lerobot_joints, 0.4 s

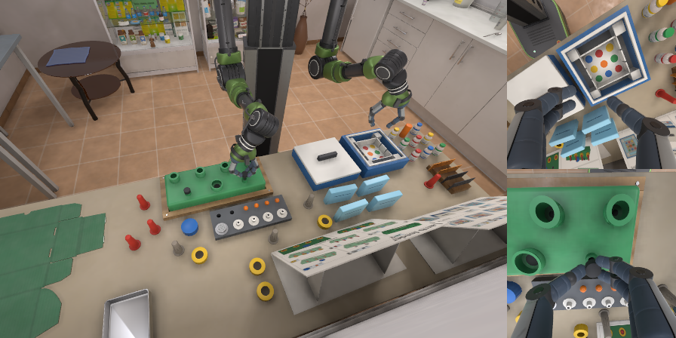R joints -15 10 92 -38 -99 -98, 528 -164 108, -1 4 -100, -27 96 4, 13, tips 0 -15 144, 12 14 146, -12 15 146. L joints 20 -6 129 -29 -93 -141, 397 390 217, 0 0 -100, 37 93 0, 44, tips 0 31 145, 12 -30 147, -12 -30 147. Torso joints 773. Base. Camera 1077 -209 814, -62 9 -78, 9 99 4
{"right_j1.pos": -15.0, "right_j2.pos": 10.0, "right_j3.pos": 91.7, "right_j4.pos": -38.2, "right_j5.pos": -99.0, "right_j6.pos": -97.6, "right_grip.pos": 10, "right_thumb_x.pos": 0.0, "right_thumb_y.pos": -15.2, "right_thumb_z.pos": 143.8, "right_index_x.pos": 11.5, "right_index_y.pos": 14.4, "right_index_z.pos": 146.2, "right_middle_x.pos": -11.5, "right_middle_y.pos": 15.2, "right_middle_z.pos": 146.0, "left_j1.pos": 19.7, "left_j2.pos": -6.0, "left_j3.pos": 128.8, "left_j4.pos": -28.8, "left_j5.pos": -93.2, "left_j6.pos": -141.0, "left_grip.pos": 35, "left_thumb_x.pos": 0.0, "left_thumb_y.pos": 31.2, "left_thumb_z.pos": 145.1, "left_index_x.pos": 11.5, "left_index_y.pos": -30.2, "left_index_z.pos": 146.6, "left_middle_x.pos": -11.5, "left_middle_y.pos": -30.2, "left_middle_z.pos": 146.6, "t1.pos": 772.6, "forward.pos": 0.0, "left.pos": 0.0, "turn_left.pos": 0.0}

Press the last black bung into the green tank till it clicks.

{"right_j1.pos": -14.5, "right_j2.pos": 9.8, "right_j3.pos": 88.4, "right_j4.pos": -37.2, "right_j5.pos": -95.9, "right_j6.pos": -95.7, "right_grip.pos": 0, "right_thumb_x.pos": 0.0, "right_thumb_y.pos": 9.5, "right_thumb_z.pos": 131.0, "right_index_x.pos": 11.5, "right_index_y.pos": -8.5, "right_index_z.pos": 135.3, "right_middle_x.pos": -11.5, "right_middle_y.pos": -6.7, "right_middle_z.pos": 135.9, "left_j1.pos": 19.6, "left_j2.pos": -6.0, "left_j3.pos": 128.8, "left_j4.pos": -28.9, "left_j5.pos": -93.3, "left_j6.pos": -141.0, "left_grip.pos": 35, "left_thumb_x.pos": 0.0, "left_thumb_y.pos": 31.5, "left_thumb_z.pos": 145.2, "left_index_x.pos": 11.5, "left_index_y.pos": -30.5, "left_index_z.pos": 146.6, "left_middle_x.pos": -11.5, "left_middle_y.pos": -30.5, "left_middle_z.pos": 146.6, "t1.pos": 772.5, "forward.pos": -0.1, "left.pos": 0.1, "turn_left.pos": 0.0}
